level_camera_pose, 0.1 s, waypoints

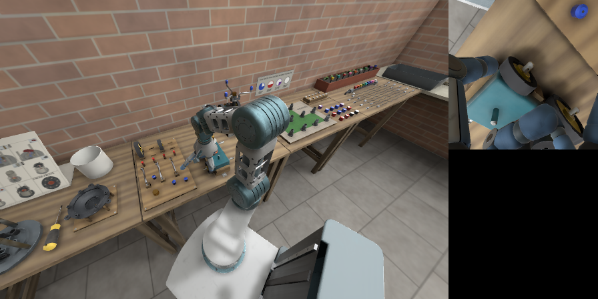R -89 598 492, -3 99 10, -45 -11 89, 89, tips 0 -54 157, 126 0 136, 0 54 158, 24 0 98. Base. Head -54 46. Camera 1557, 0 72 69, 100 0 0
R478650373497599510455489589089t500500500i500500500m500500500r500500500 B500500500 E500500

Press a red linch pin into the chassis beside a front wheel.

R478649373497599510455490589088 E502500
